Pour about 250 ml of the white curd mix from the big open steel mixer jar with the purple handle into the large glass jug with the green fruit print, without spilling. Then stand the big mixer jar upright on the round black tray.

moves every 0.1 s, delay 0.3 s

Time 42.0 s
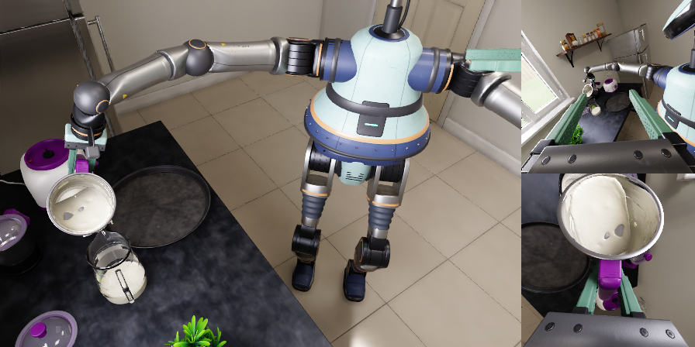C545 R389664412460591496414461468027e457617471 L588585406407517533537525590080e669637410

hold
hold
hold
hold
hold
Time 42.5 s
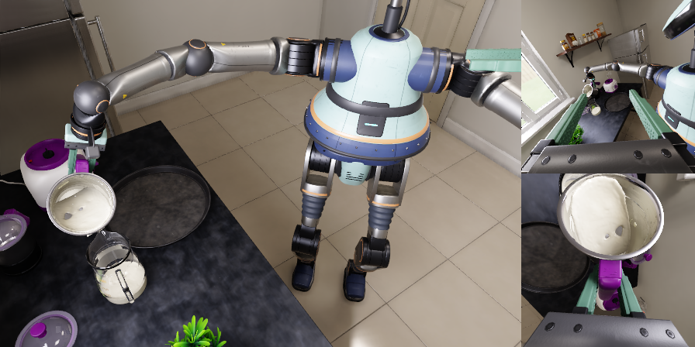C545 R389664412460591496414461468027e457617471 L588585406407517533537525590080e669637410

hold
hold
hold
hold
hold
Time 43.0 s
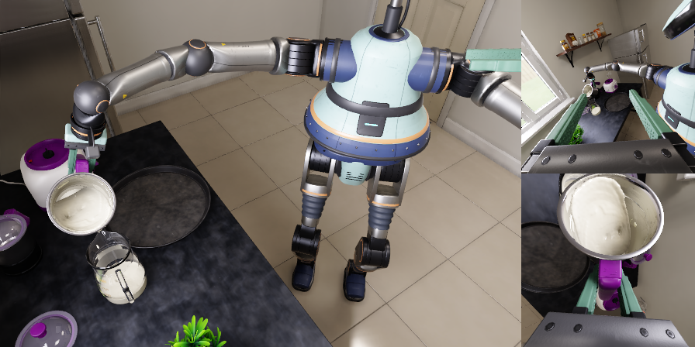C545 R389664412460591496414461468027e457617471 L588585406407517533537525590080e669637410

hold
hold
hold
hold
hold
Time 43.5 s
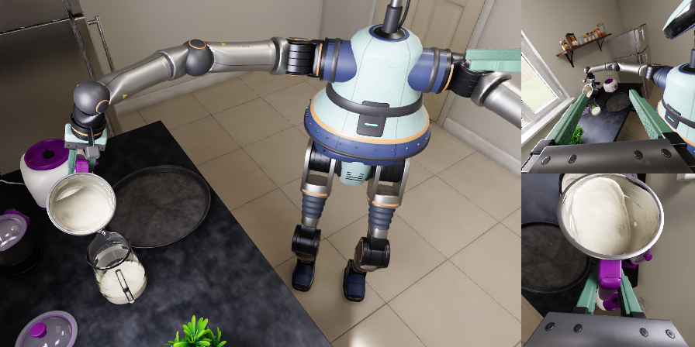C545 R389664412460591496414461468027e457617471 L588585406407517533537525590080e669637410

hold
hold
hold
hold
hold
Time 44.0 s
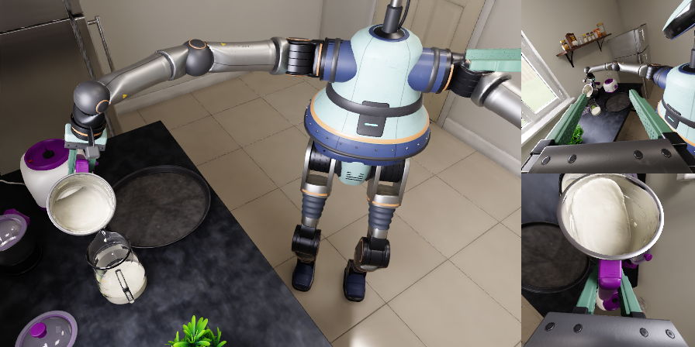C545 R389664412460591496414461468027e457617471 L588585406407517533537525590080e669637410

hold
hold
hold
hold
hold
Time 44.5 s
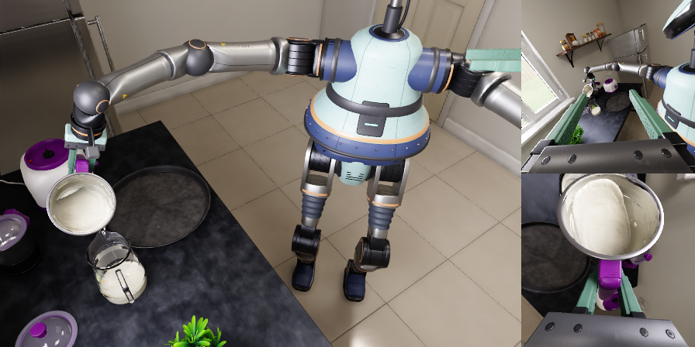C545 R389664412460591496414461468027e457617471 L588585406407517533537525590080e669637410

hold
hold
hold
hold
hold
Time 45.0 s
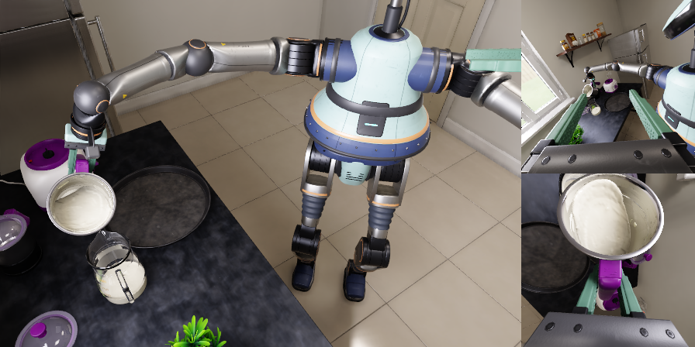C545 R389664412460591496414461468027e457617471 L588585406407517533537525590080e669637410

hold
hold
hold
hold
hold
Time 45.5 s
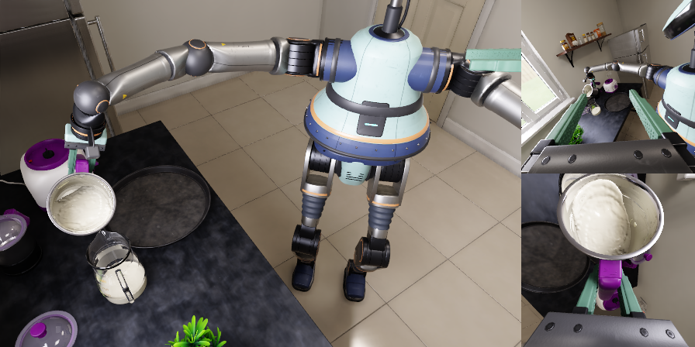C545 R389664412460591496414461468027e457617471 L588585406407517533537525590080e669637410

hold
hold
hold
hold
hold
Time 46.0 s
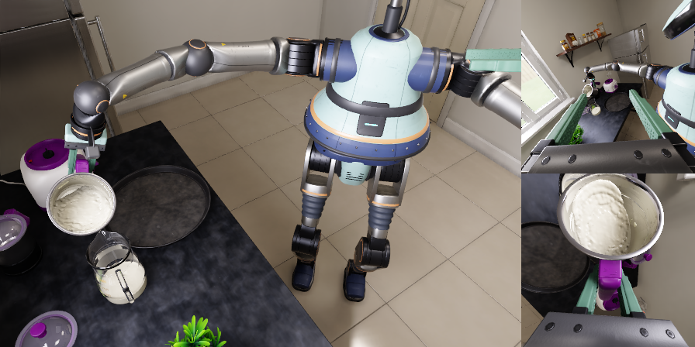C545 R389664412460591496414461468027e457617471 L588585406407517533537525590080e669637410

hold
hold
hold
hold
hold
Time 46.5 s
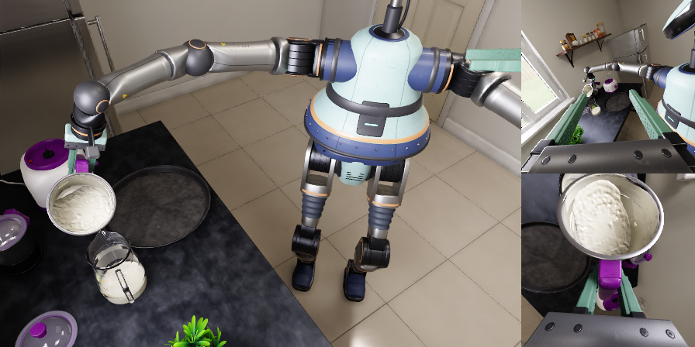C545 R389664412460591496414461468027e457617471 L588585406407517533537525590080e669637410

hold
hold
hold
hold
hold
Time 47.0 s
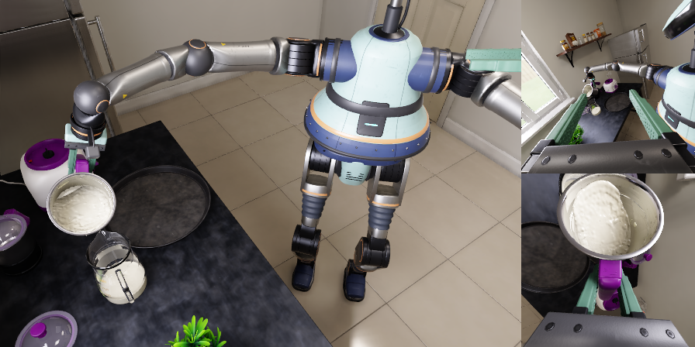C545 R389664412460591496414461468027e457617471 L588585406407517533537525590080e669637410

hold
hold
hold
hold
hold
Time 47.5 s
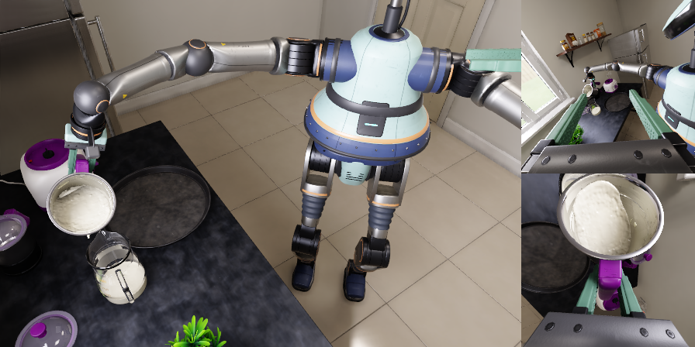C545 R389664412460591496414461468027e457617471 L588585406407517533537525590080e669637410

hold
hold
hold
hold
hold
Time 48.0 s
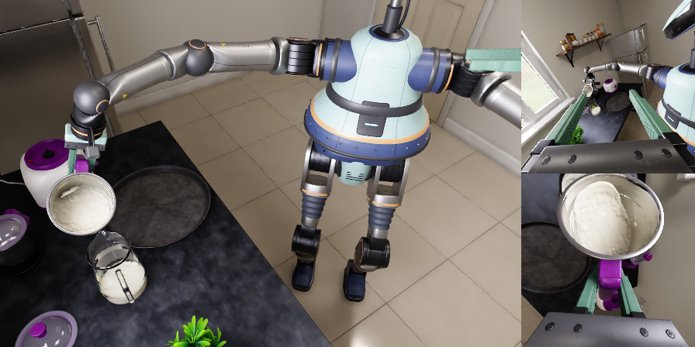C545 R389664412460591496414461468027e457617471 L588585406407517533537525590080e669637410

hold
hold
hold
hold
hold
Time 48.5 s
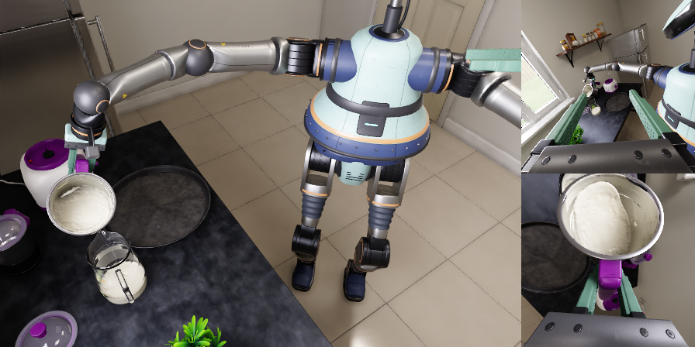C545 R389664412460591496414461468027e457617471 L588585406407517533537525590080e669637410

hold
hold
hold
hold
hold
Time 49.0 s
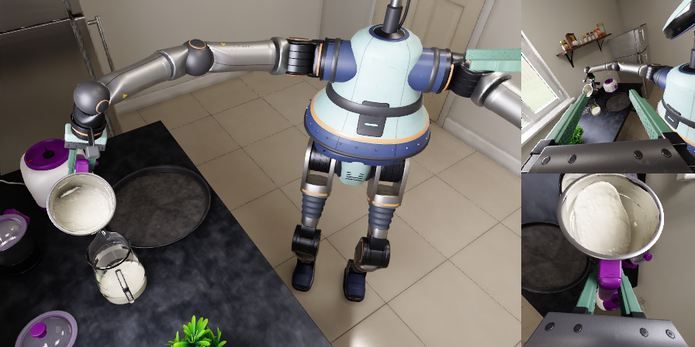C545 R389664412460591496414461468027e457617471 L588585406407517533537525590080e669637410

hold
hold
hold
hold
R501497501497500500500
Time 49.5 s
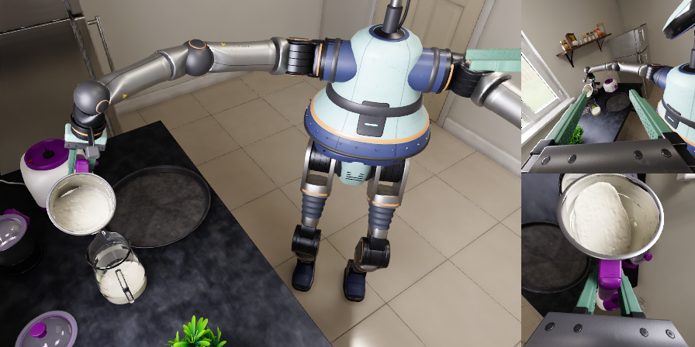C545 R389664412460591496414461468027e457617471 L588585406407517533537525590080e669637410

R501499504496501499500
R500500507495502497500
R501501509495502497500
R502502511493502496500
R502504514492503495500
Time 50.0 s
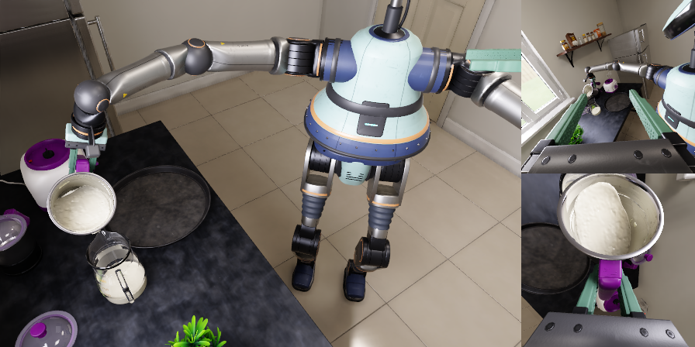C545 R389665413461592494413462470027e456618474 L588585406407517533537525590080e669637410

R501506516490504494500
R502507518489504493500
R504508520488505492500
R506509522488506492500
R510511524488506493500
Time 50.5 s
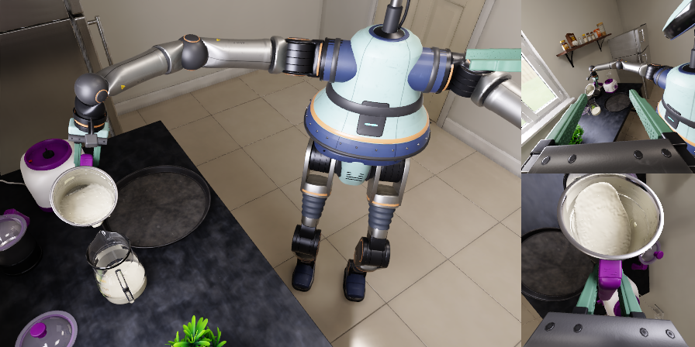C545 R389668420469594486408467478027e452620484 L588585406407517533537525590080e669637410

R516513527488507493500
R520513528487508493500
R520511527487508494500e507521548
R520512526488508494500
R521513526487508494500
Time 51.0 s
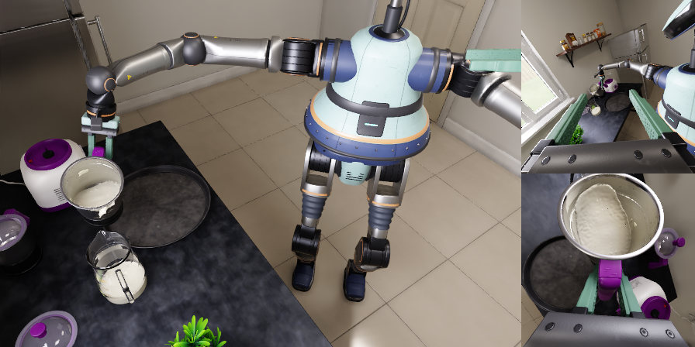C545 R395677434481593468402479496027e450632512 L588585406407517533537525590080e669637410

R521515530488509494500
R521516531489509494500
R522518532491509496500
R522520533492509497500e530520537
R521519531494509498500e531520532
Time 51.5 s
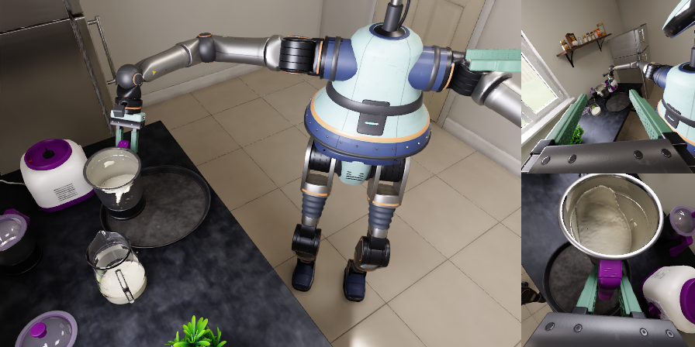C545 R404686448485587454401490514027e457641532 L588585406407517533537525590080e670637410

R519518527494508498500e529517526
R515518521494506499500e525515519
R510519516496504499500e518511512
R506519508e510509505
R503518503e506509501
